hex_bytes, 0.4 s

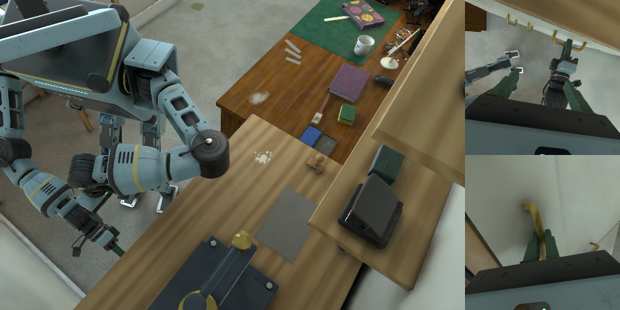R -311 1086 260, 67 58 -47, -47 82 34, 12. L -330 883 367, 0 100 1, -51 1 -86, 90. Base. Camera 1827, 4 85 53, 100 -4 0

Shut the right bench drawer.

8027CE836800800800FCC8008008008008008002F8800800800
